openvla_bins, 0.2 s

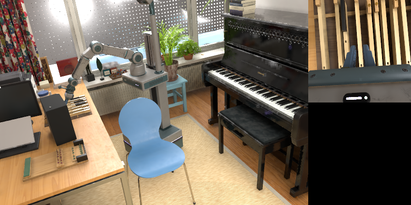R -776 22 2333, -39 89 23, -36 -38 85, 16. Base. Camera 1039, -12 -89 -44

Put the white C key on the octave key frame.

128 130 129 128 128 128 37 128 128 128
